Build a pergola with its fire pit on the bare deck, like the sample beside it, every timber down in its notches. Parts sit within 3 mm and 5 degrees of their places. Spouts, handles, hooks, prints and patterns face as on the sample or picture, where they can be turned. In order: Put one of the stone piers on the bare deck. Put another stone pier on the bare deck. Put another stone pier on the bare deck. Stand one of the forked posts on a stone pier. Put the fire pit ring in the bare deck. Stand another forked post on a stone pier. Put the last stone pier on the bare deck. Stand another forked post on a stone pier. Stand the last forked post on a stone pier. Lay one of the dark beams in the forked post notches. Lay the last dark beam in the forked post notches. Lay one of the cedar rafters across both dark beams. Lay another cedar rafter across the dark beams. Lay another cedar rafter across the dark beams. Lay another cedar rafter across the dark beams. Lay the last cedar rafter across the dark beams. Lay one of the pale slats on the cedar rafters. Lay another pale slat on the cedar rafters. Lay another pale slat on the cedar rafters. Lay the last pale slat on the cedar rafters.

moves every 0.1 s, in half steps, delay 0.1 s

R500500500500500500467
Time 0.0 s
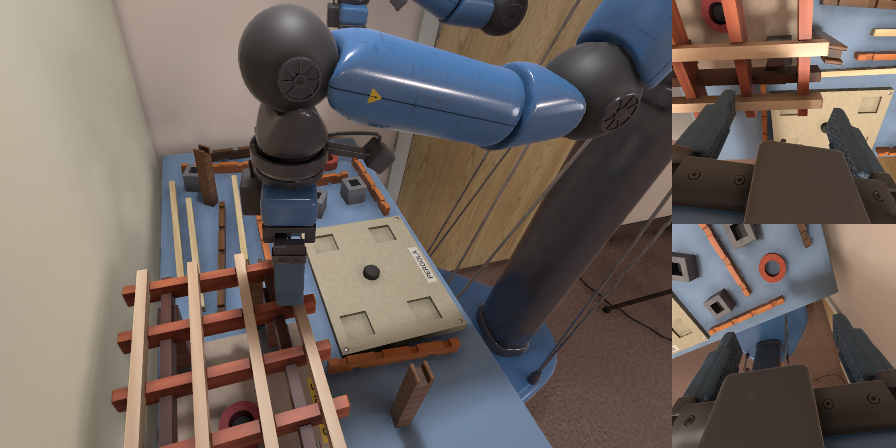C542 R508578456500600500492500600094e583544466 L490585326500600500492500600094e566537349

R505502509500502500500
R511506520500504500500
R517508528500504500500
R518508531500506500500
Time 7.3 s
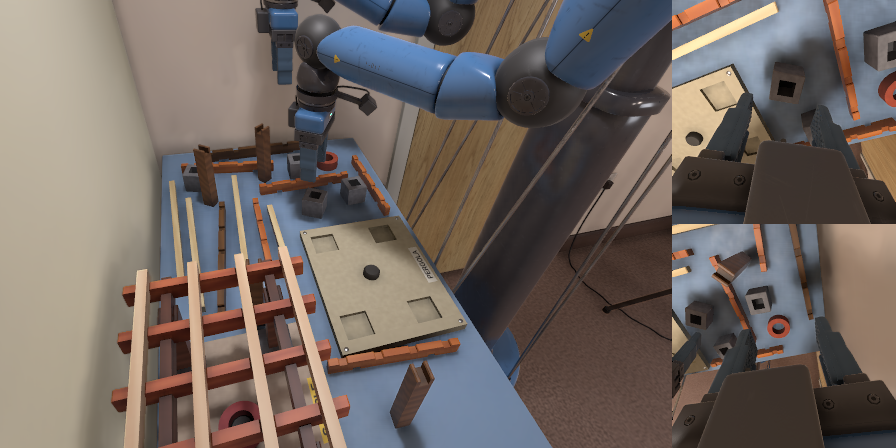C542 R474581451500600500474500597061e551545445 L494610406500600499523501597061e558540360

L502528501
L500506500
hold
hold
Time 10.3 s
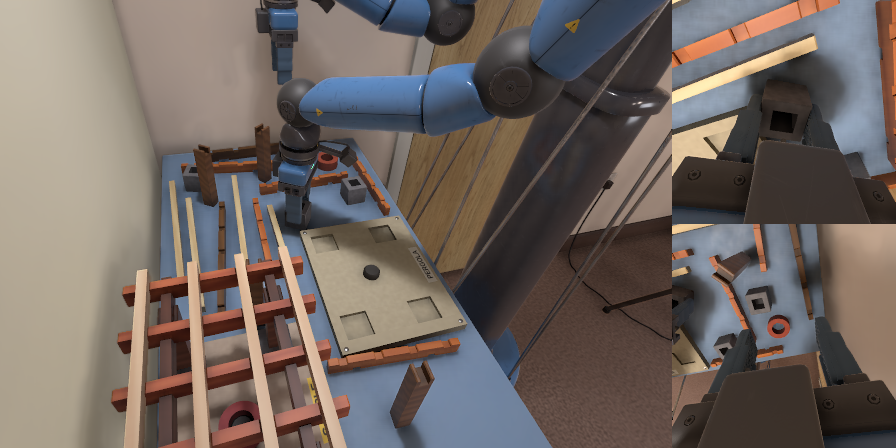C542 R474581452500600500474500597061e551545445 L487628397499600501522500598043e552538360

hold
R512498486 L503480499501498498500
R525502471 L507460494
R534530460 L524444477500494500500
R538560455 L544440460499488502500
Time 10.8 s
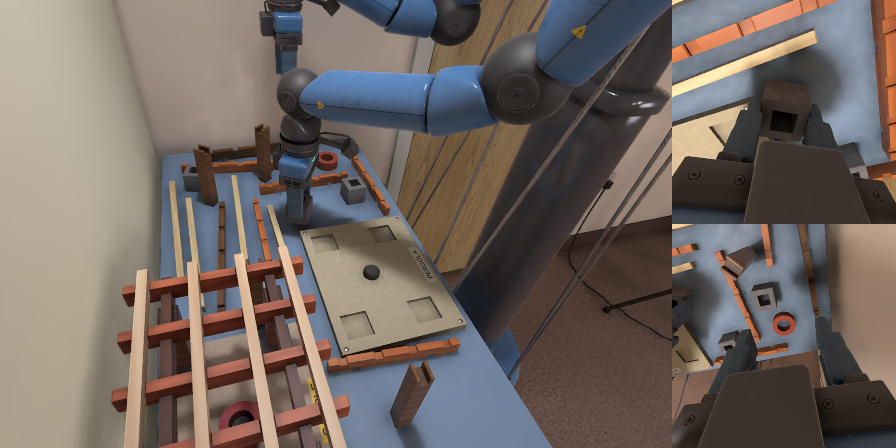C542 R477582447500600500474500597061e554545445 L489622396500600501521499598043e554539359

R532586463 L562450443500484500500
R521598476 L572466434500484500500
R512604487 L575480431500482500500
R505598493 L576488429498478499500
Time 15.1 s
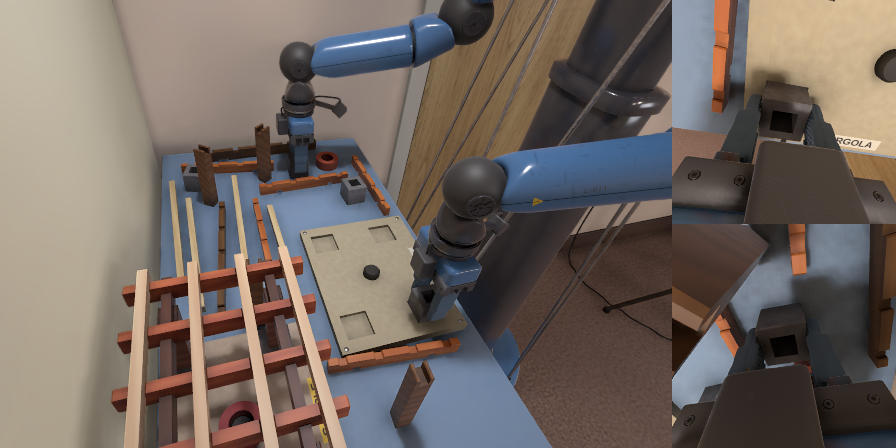C542 R484628440500600500474500597043e560544446 L543626344499600500470500595052e618537341

hold
hold
hold
R501476498 L500480500
R502452494 L500456500
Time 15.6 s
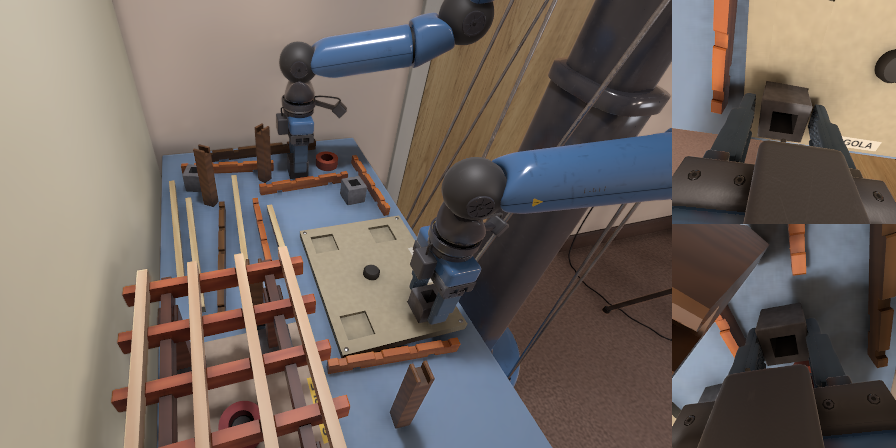C542 R484627440500600500474500597043e560544446 L543625344499600500470500595056e618537341

R511446468 L500432500
R519450437 L501414498500500500484
R526464414500498500500 L498404495
R532482401 L493400491500502500500
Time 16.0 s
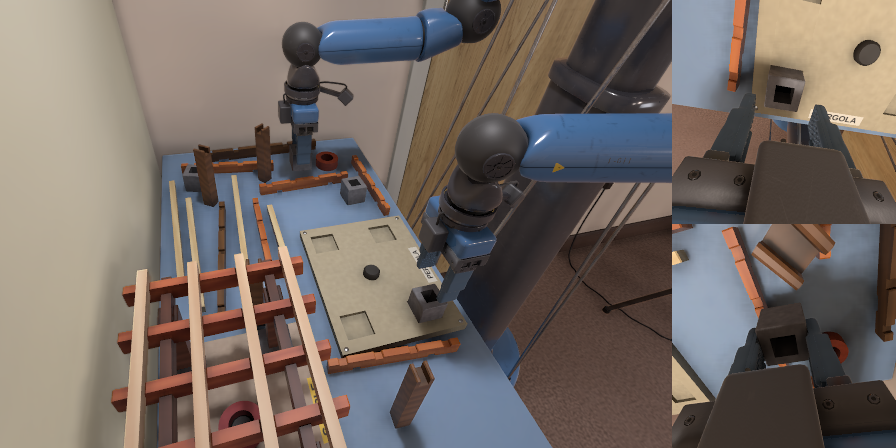C542 R487616430500600501474499597043e563544448 L543609344499600500470500595056e622535341

R532494394 L488400487
R530498394 L485402479
R532500394498498499500 L475412466499502497500
R533500392 L463424453
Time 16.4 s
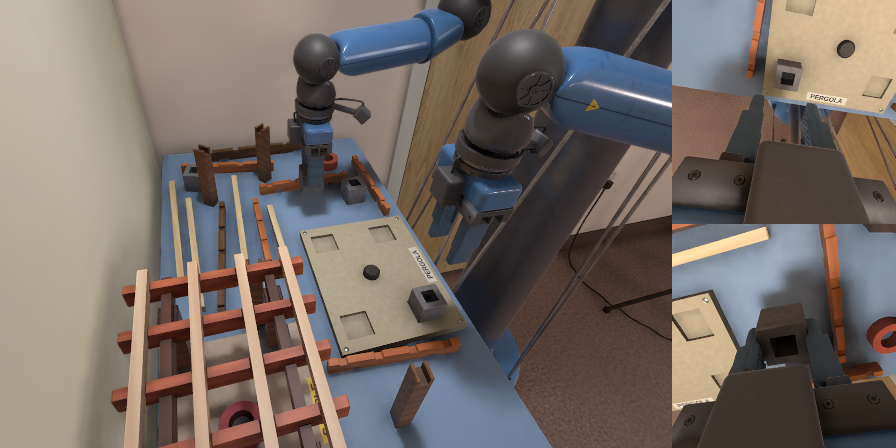C542 R493615410500600501474499596043e560544452 L541590341499600500471499596040e622536344

R533500392498498499500 L453450434501502498500
R531502392 L451478420
R531502392498498499500 L463494410498502499500
R533500392 L481500402498504499500
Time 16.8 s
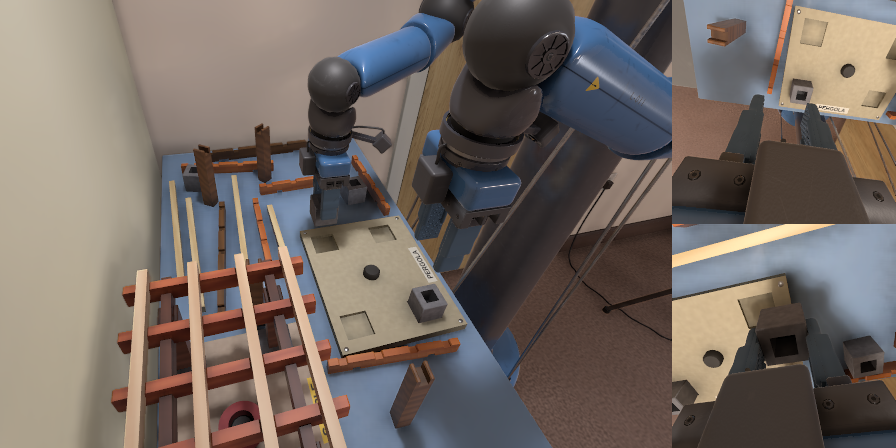C542 R501615384500600501472499596043e551545447 L531578325500600501472499596040e605541350

R533500392 L507500402
R533502392 L530500404
R533504392500498500500 L542504411
R532506394 L546508419498502499500
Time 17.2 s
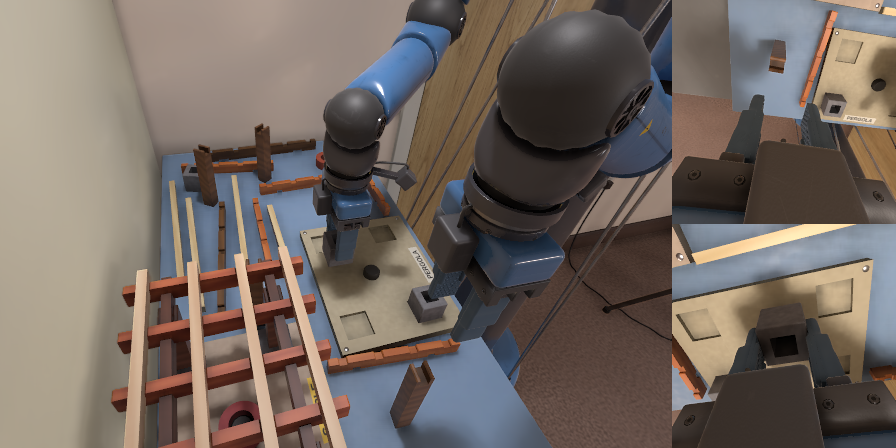C542 R507616364500600501471499596043e543544434 L532578306500600501474499597040e594544351

R531510396 L538514438
R530516404498498499500 L525518458
R522524429 L510512480
R513526458
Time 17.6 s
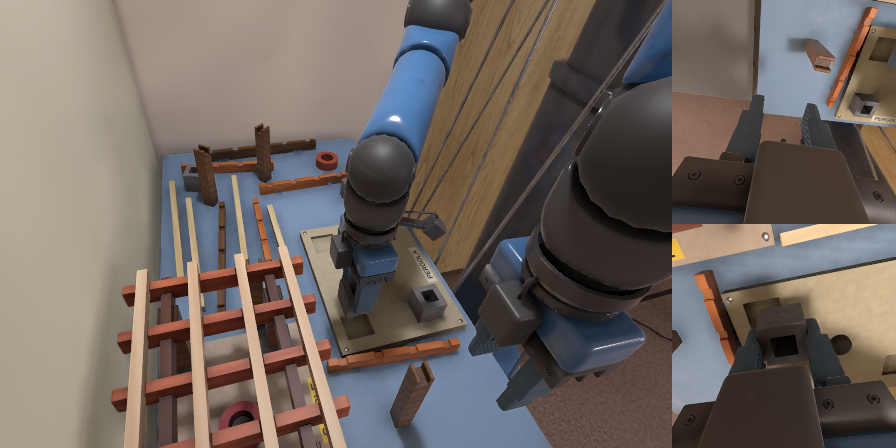C542 R514619339500600501470499595043e539538414 L540581292500600501475499597040e589544351

R506518481 L501500503
hold
hold
hold
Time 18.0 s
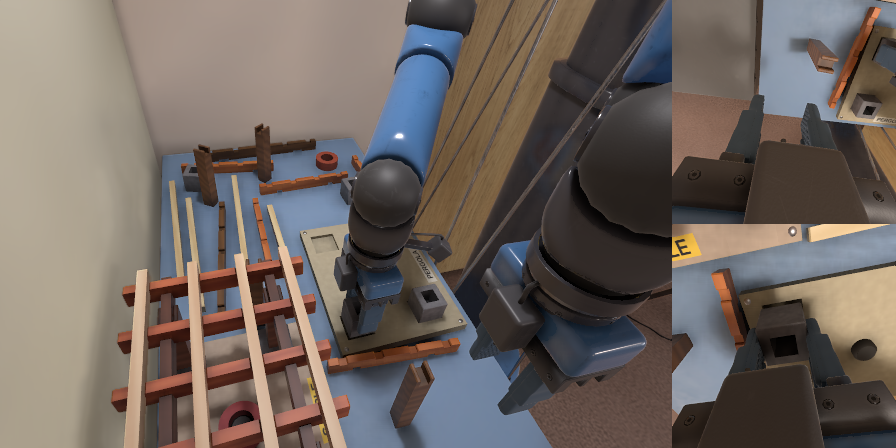C542 R516622335500600500470500595043e538535406 L540581292500600500475500597040e589544351

hold
R498502499
R497506501
R497508501
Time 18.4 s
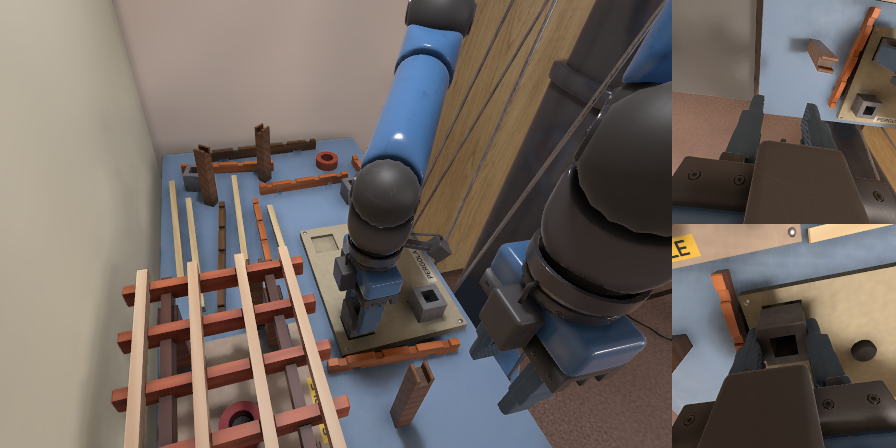C542 R515623335500600500470500595043e537535406 L540581292500600500475500597040e589544351

R499506502
R500506500
R500508500
R500508500
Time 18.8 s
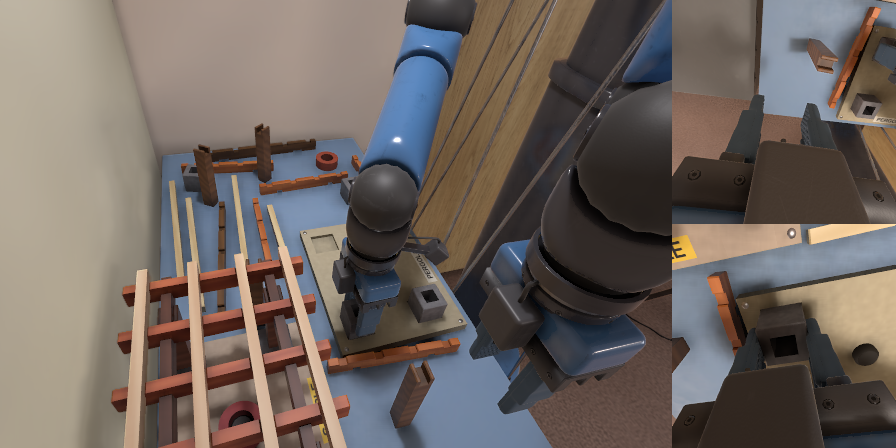C542 R515625335500600500470500595043e537535406 L540581292500600500475500597040e589544351

R500506500
hold
R500502500
hold
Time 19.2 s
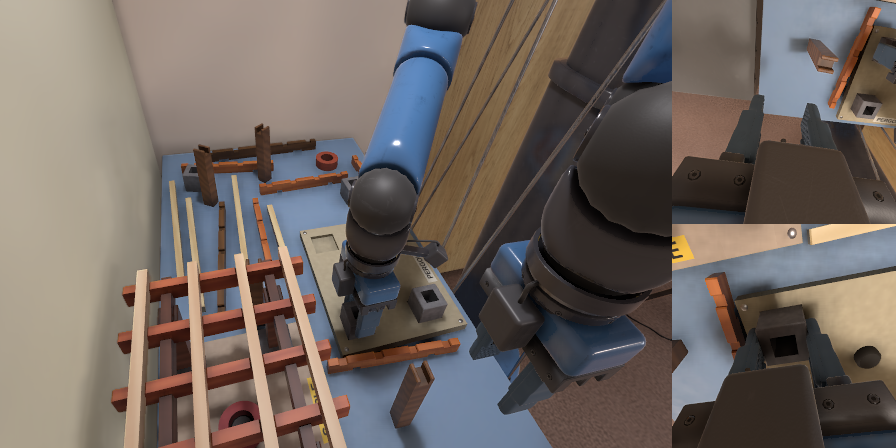C542 R515626335500600500470500595043e537534405 L540581292500600500475500597040e589544351

R500502500499500502500
hold
R500500500500500500500
hold
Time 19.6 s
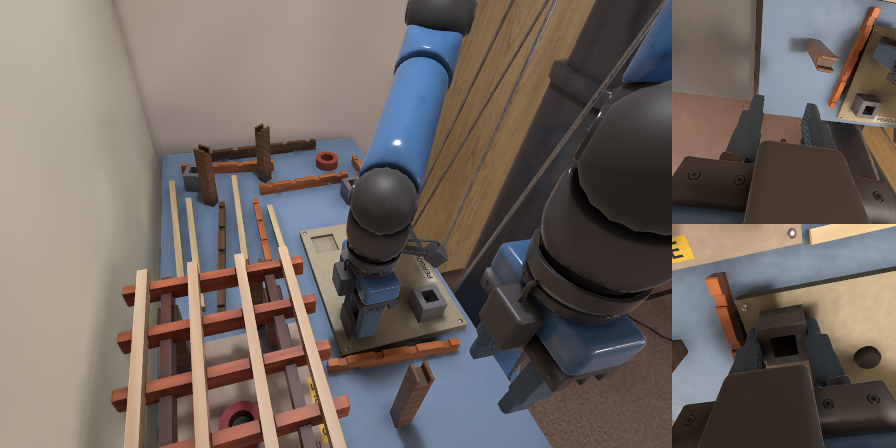C542 R515626335500600500470500595043e537534405 L540581292500600500475500597040e589544351

hold
hold
R500500500500500500513
hold
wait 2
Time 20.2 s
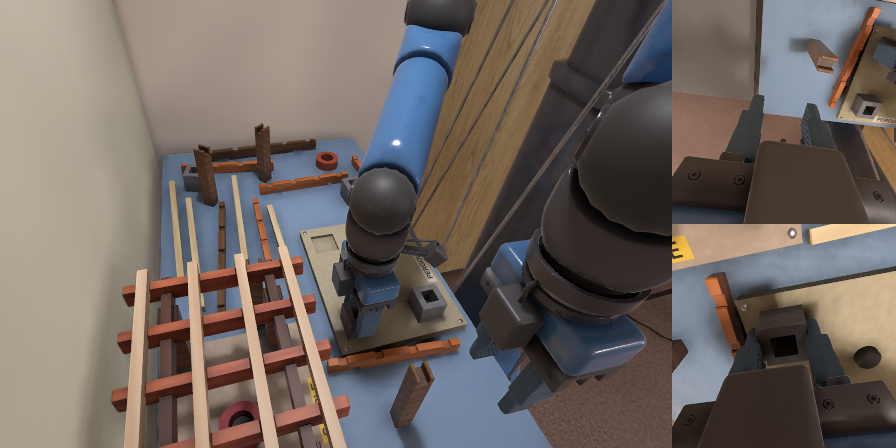C542 R515626335500600500470500595043e537534405 L540581292500600500475500597040e589544351

hold
hold
R500498500 L500498500
R500484500 L493490506
R501466503 L486482514
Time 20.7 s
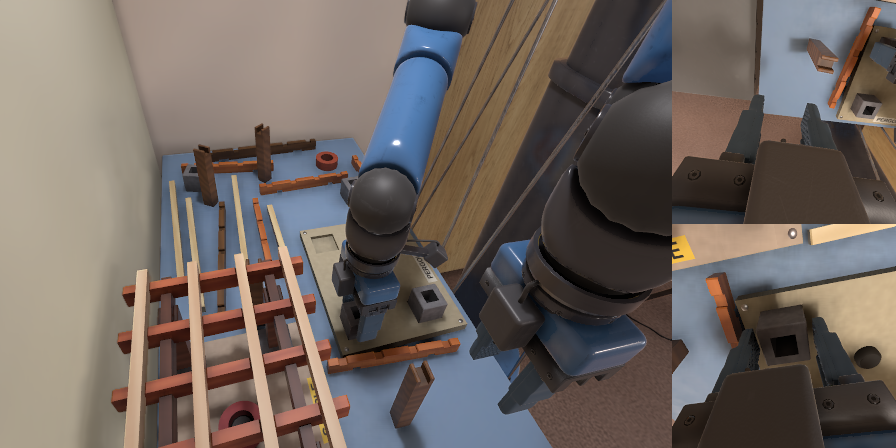C542 R515625335500600500470500595056e537534405 L540581292500600500475500597040e589544351

R501448520 L468492530
R501436541499500502506 L452512545
R501444567 L457542543
R499460588500498500500 L470566531
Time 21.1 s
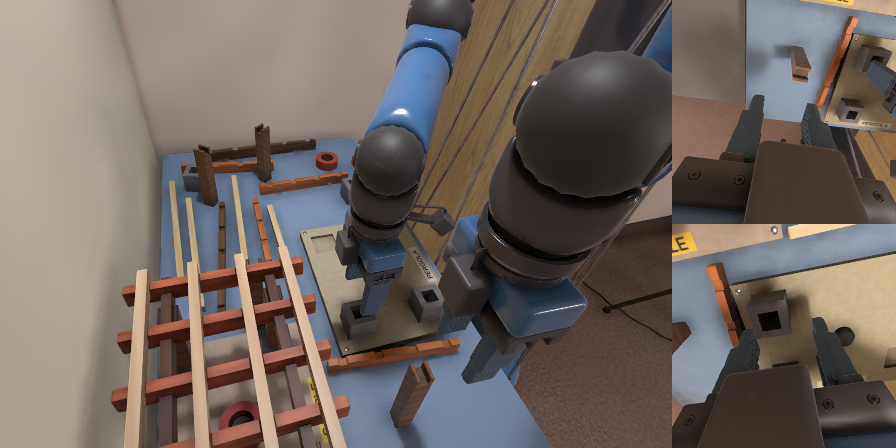C542 R515613341499600500470500595056e540539414 L532582299500600500475500597040e590544350

R499476599 L482564517
R501484600503496499500 L493548506
R500490601 L499526502
R500496601500498500500 L500508500
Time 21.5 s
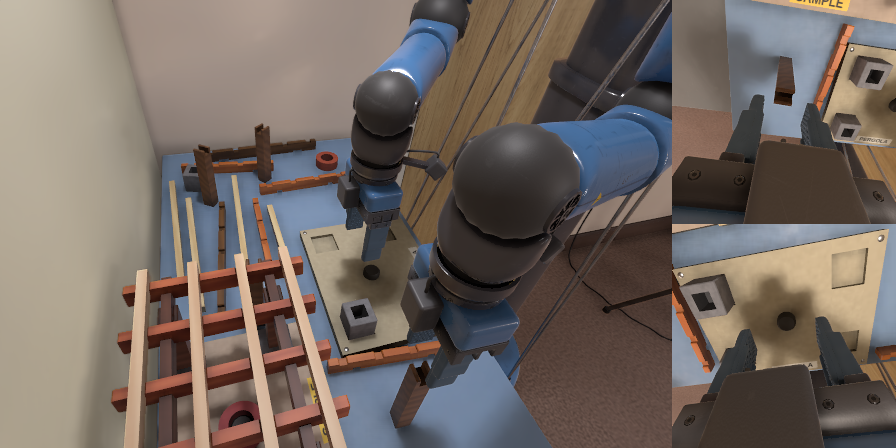C542 R515608363500600500468500595062e545544434 L529594302500600500475500597040e592544350

R502498602500496500500
R501500604
R501502604502498501500
R500504601502498501500
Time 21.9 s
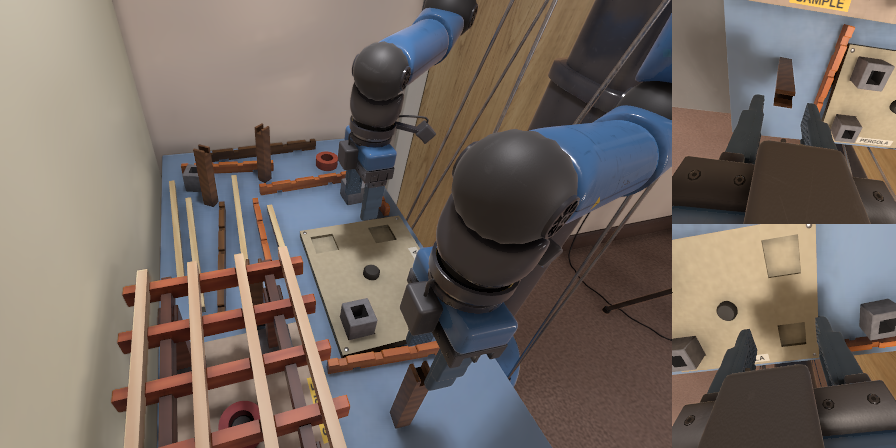C542 R516608385500600499466501594062e554544453 L529594302500600500475500597040e592544350

R501508600502496501500
R502512598
R500520595500498500500
R499530588
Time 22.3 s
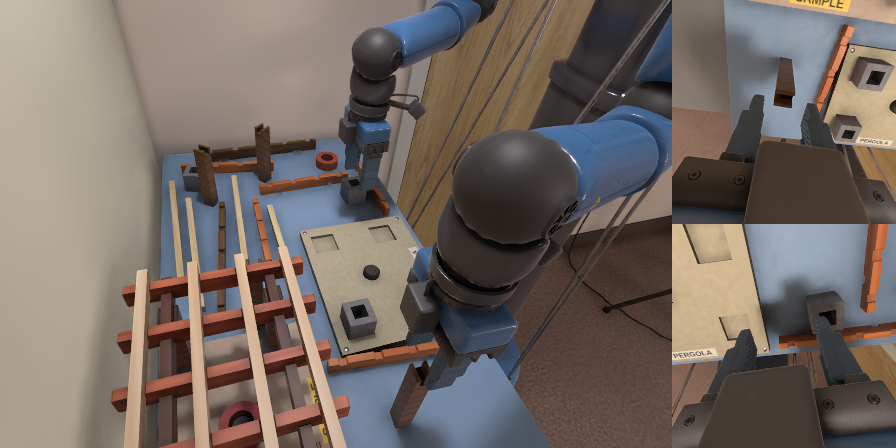C542 R516609405500600500464500593062e566541466 L529594302500600500475500597040e592544350

R501534563
R500536537
R498526516502498501500
hold
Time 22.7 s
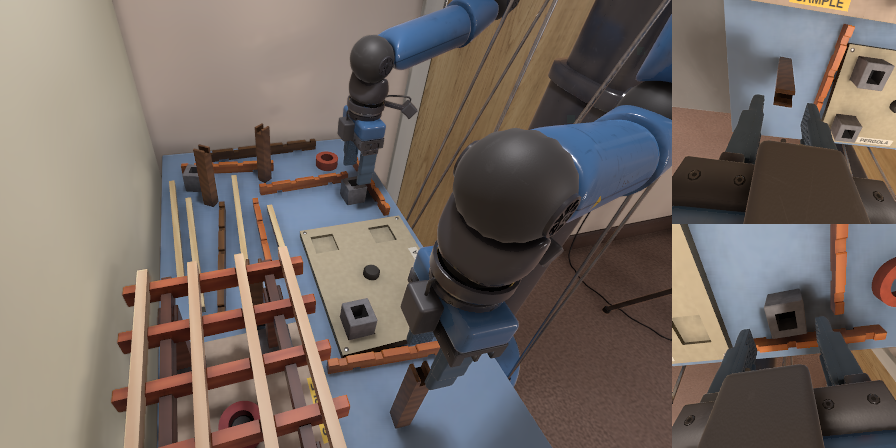C542 R516617419500600499463501593062e577538467 L529594302500600500475500597040e592544350

hold
hold
hold
hold
hold
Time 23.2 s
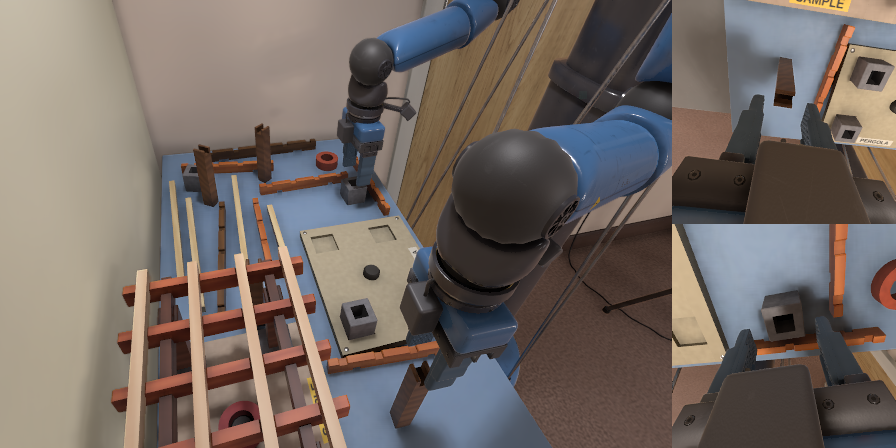C542 R516618420500600500462500593062e577538467 L529594302500600500475500597040e592544350

R498500499
hold
hold
hold
R500516500500502500500
